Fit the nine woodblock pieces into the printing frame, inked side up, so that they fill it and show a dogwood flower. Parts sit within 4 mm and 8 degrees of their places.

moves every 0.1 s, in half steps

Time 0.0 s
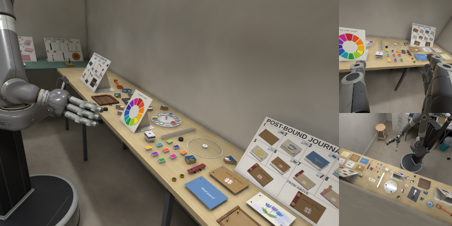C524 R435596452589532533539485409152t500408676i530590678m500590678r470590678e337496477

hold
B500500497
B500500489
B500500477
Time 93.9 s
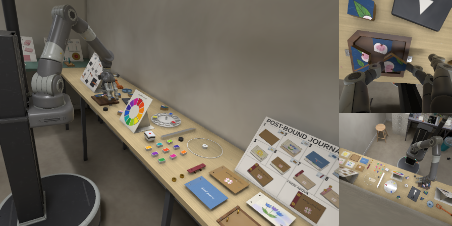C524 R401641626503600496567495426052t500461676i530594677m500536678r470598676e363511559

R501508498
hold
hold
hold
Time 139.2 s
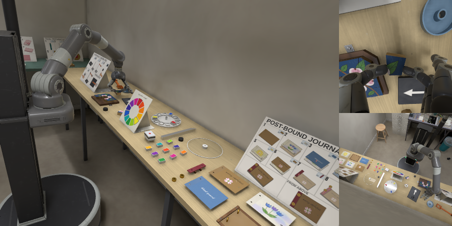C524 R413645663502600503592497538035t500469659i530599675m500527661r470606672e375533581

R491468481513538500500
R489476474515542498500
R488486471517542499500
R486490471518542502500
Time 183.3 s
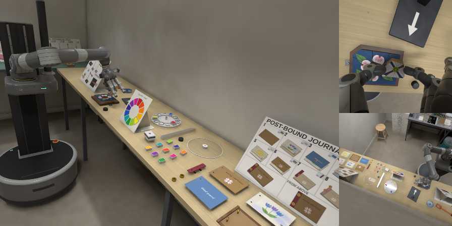C524 R409635630522597504569487429041t500465659i530623658m500529660r470602674e347565540

R427504538493514536500e527488548
R437514533494512527500e525500539
R456530522494508519500
R475538513496506511500
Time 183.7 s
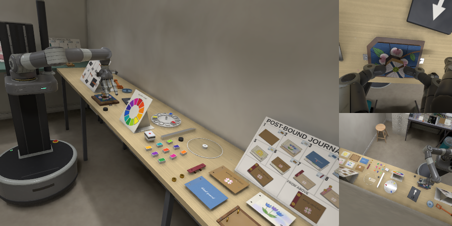C524 R395640637502600498563497423041t500465659i530623658m500529660r470602674e352564548

R492530506
R497516501
R500506500
R500502500
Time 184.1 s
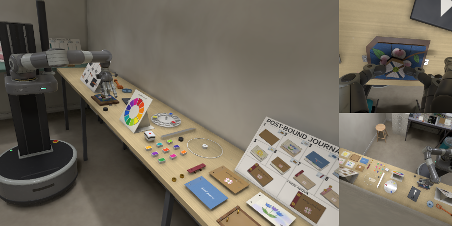C524 R394643637501600498563498422041t500465659i530623658m500529660r470602674e353566549

hold
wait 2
R501502498
R499506497503500499500
R499508497503500497500
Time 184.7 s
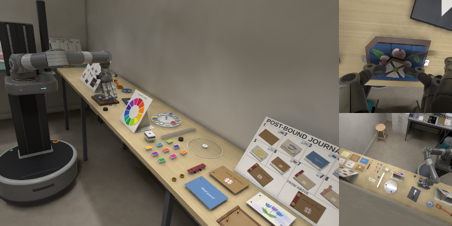C524 R394644637502600499563498422041t500465659i530623658m500529660r470602674e353567548

R498508499
R499510502
R500512500
R500510500
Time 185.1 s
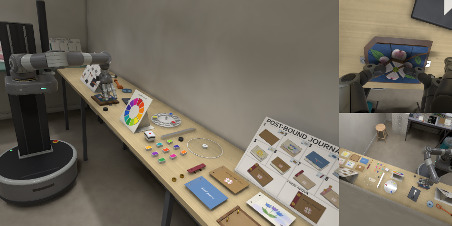C524 R394647637503600499563498422041t500465659i530623658m500529660r470602674e353569547

R500510500
R500510500
R500510500
R498508499
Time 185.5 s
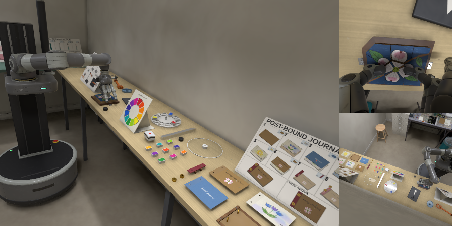C524 R394649637503600499563498422041t500465659i530623658m500529660r470602674e353570547

R498506499
R500504500
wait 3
Rt500506497i500501499m500490496r500502499
Rt500501500i500501500m500499500r500501500
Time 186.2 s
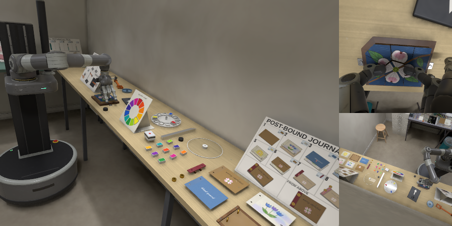C524 R394650637503600499563498422041t500465658i530623658m500529660r470603673e354570547

Rt500499501i500500501m500501500
Rt500498504i500499501m500502500r500499501
Ri500499500m500502500
Rt500498503i500503497
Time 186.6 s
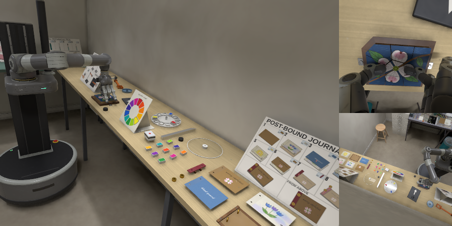C524 R394649637503600499563498422042t500465660i530620661m500531661r470602674e354570547

Ri500503497m500503500r500503498
Rt500497502i500505495
Rt500497501i500503497
Rt500496501
Ri500505495
